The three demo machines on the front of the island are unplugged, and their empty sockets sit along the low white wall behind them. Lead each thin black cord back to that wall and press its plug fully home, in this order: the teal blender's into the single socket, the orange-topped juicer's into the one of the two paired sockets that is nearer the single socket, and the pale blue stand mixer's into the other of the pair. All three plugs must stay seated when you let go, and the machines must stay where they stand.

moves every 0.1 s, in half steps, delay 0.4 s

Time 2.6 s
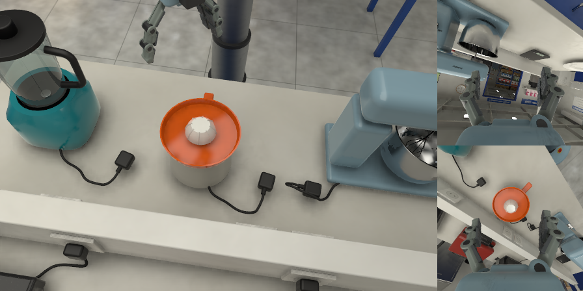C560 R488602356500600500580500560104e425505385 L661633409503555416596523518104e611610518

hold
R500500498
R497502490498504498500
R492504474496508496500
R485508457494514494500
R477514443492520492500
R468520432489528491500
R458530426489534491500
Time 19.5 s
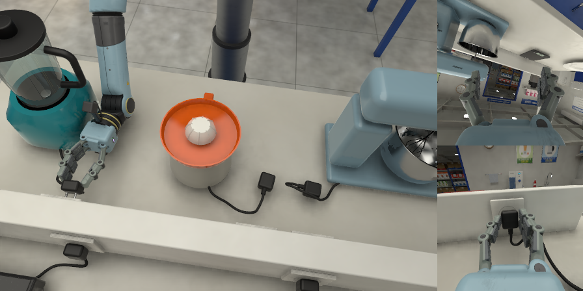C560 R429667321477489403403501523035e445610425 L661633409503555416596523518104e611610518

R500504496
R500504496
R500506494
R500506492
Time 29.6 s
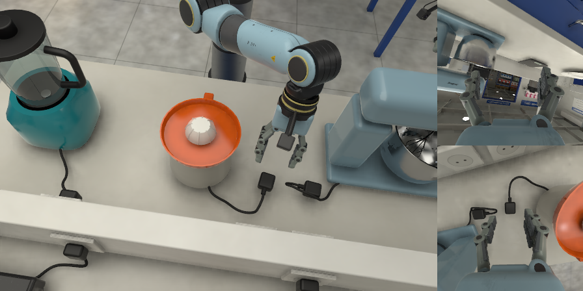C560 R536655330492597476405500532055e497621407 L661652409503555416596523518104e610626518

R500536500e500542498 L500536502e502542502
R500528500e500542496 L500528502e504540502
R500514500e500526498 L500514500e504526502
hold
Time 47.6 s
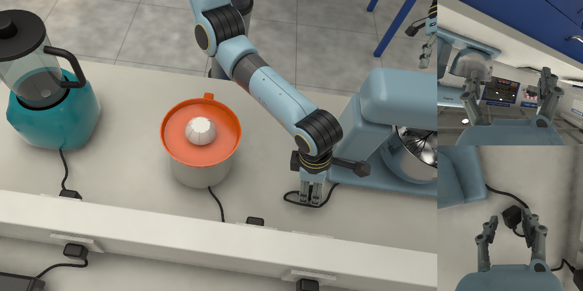C560 R562681324521597494472500404050e505627395 L661666409503555416596523518104e611643518

hold
hold
hold
R500500498500500500496
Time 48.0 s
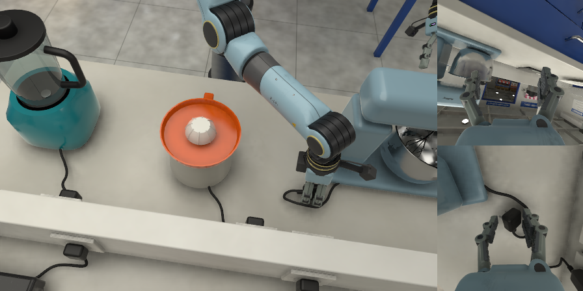C560 R563681324516599495472499404050e510623393 L661666409503555416596523518104e611643518

R500502496
R502500494
hold
hold
hold
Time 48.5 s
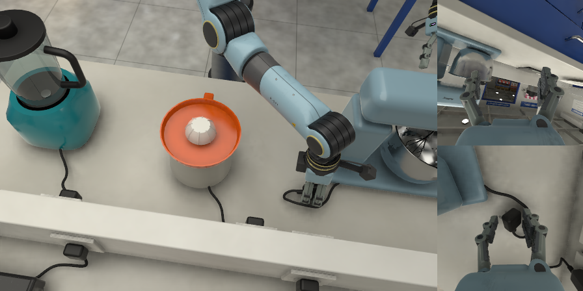C560 R563682323516599495472499404048e510623393 L661666409503555416596523518104e611643518

R500500500500500500474
hold
hold
hold
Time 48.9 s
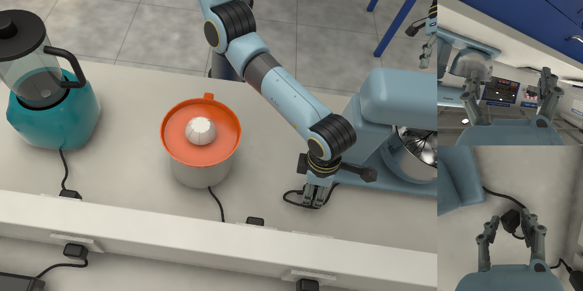C560 R563682323516599495472499404046e510622392 L661666409503555416596523518104e611643518

hold
hold
hold
hold
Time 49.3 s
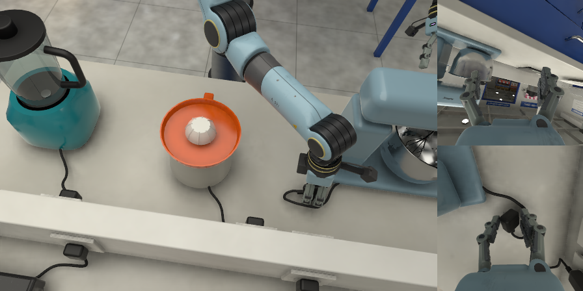C560 R563681323516599495472499404041e510622392 L661666409503555416596523518104e611643518

R498496502500498500500
R496492504498494498500
R490488509492484496500
R485488515488476497500
R481490519486472497500
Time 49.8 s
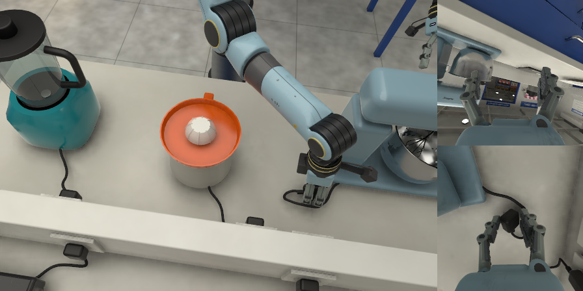C560 R563681323515599495472499404041e510622392 L661666409503555416596523518104e611643518

R481492521484470497500
R483494521484468495500
R485496519486468495500
R487496519486468497500
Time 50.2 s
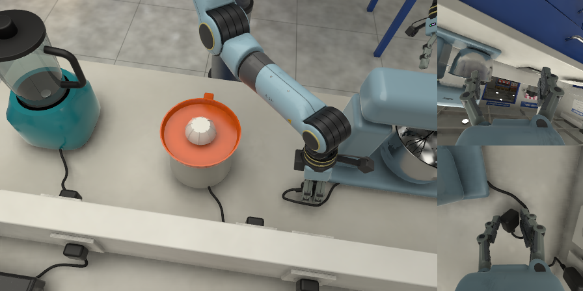C560 R561679324518598491483494402041e507627396 L661666409503555416596523518104e611643518

R489496519484468497500
R491498519484470497500
R491500519484470495500
R493500516484468495500
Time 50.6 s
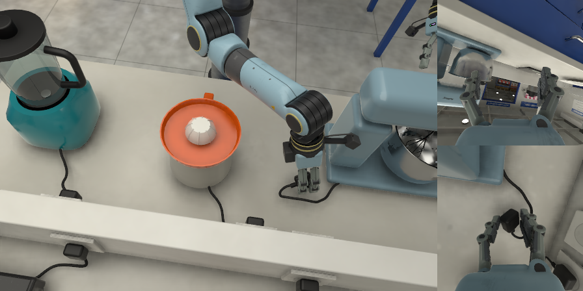C560 R558678329524596484506482402041e500635403 L661666409503555416596523518104e611643518

R495498516484468495500
R497500516484470495500
R499502518484470495500
R499502518484470493500
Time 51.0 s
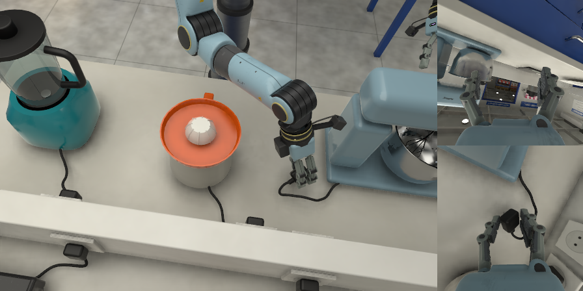C560 R556678333530593478527470409040e493641409 L661666409503555416596523518104e611643518

R501502516484470493500
R503502514482470493500
R503504514482472493500
R503506512486476493500
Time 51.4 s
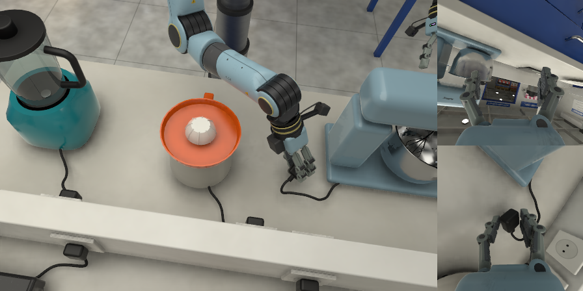C560 R555678336539589474546457422040e487644415 L661666409503555416596523518104e611643518

R505508510490480493500
R502508506494488496500
R500506504496494498500
hold
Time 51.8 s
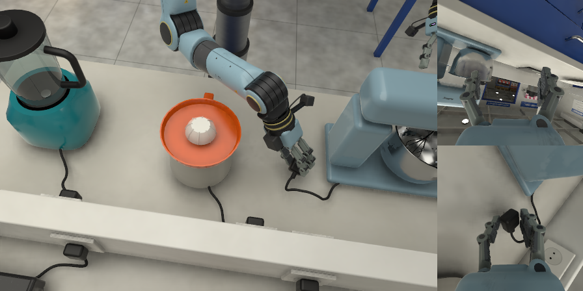C560 R556679339548583472559446441040e482646419 L661666409503555416596523518104e611643518

hold
hold
hold
hold
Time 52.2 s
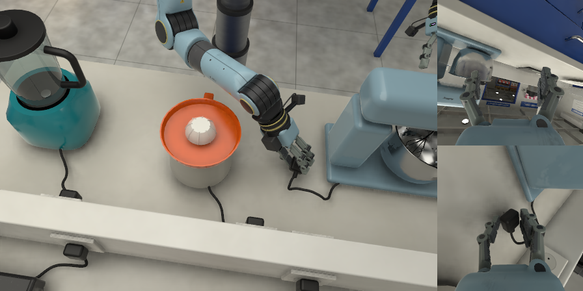C560 R556681341553580473563441450040e479647420 L661666409503555416596523518104e611643518

R500500500500500500510
R500500500500500500509
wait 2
R500500502502498502500
R500500502504494508500
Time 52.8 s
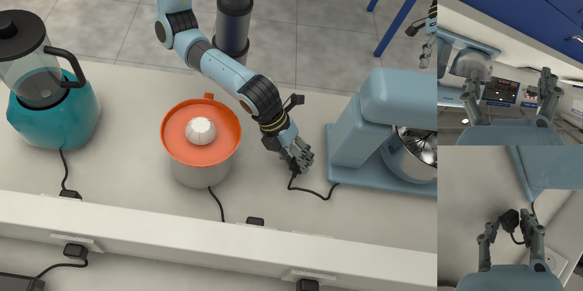C560 R556681341554580472563440450044e479647421 L661666409503555416596523518104e611643518

R500500500509492516500
R500500498513490521500
R498500500516486525504
R498500502516486525500
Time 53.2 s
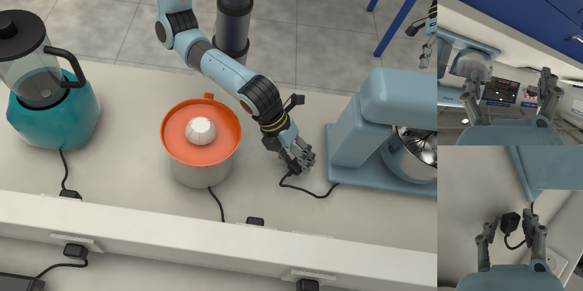C560 R557681341553580473564441450050e479647420 L661666409503555416596523518104e611643518

R498500502516486525500
R498500500516486525500
R500500500516486525500
R500500500514486527500
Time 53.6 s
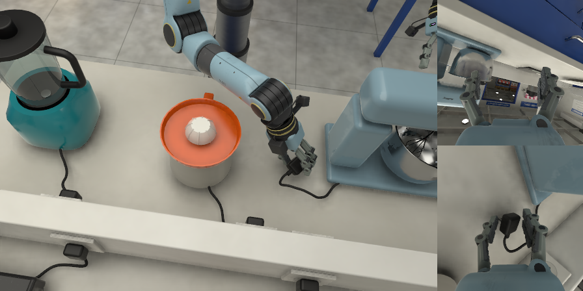C560 R556681341543589485575455451050e486644414 L661666409503555416596523518104e611643518

R498500500514488527500
R498500502514488525500
R498498502511490519500
R498498500509492514500
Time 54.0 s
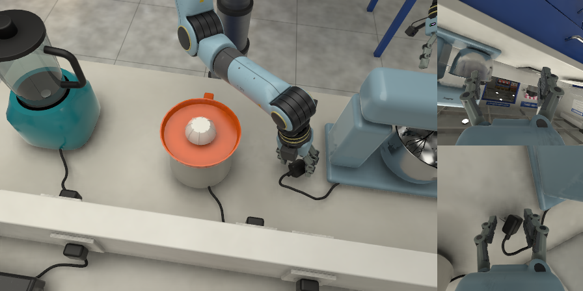C560 R556682341527596500586476456054e496638406 L661666409503555416596523518104e611643518

R498500500504496508500
hold
hold
R500500500500500500500
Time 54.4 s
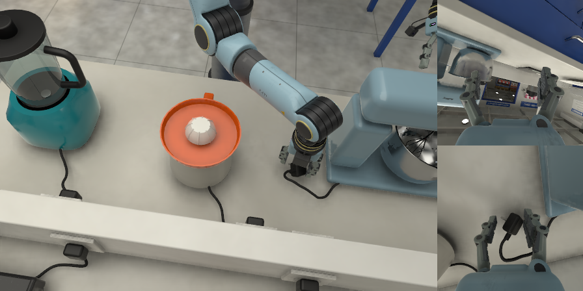C560 R556682341509599511592496462054e505631400 L661666409503555416596523518104e611643518

hold
hold
R500500500500506500500
R500500498502514500500
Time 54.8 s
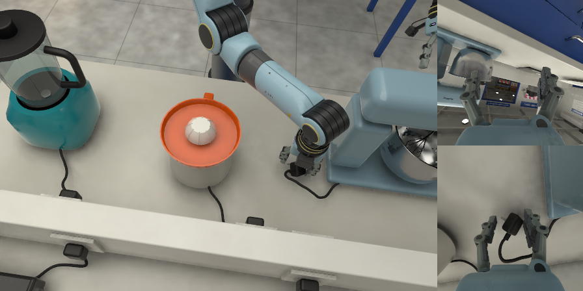C560 R556682341505599513593500464054e507629399 L661666409503555416596523518104e611643518

R500500494502524500500
R498502492502530498500
R498500494502530498500
R496500496502530498500
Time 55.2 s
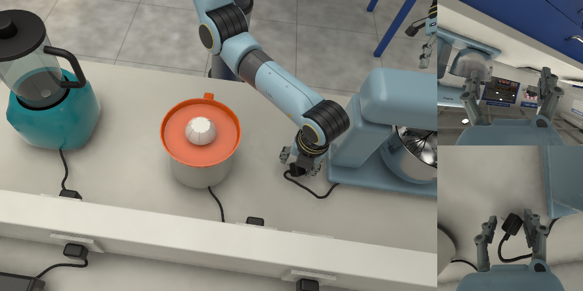C560 R556682341506599513593500462054e507629399 L661666409503555416596523518104e611643518

R496500496502532498500
R496500496502532498500
R496500496502532498500
R494500498502532498500
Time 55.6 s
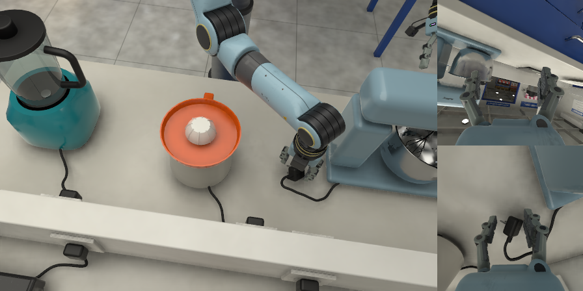C560 R556682339509599514583500445054e506629398 L661666409503555416596523518104e611643518

R494500498502532498500
R496500498502530498500
R498498500502528498500
R500496504502528498500
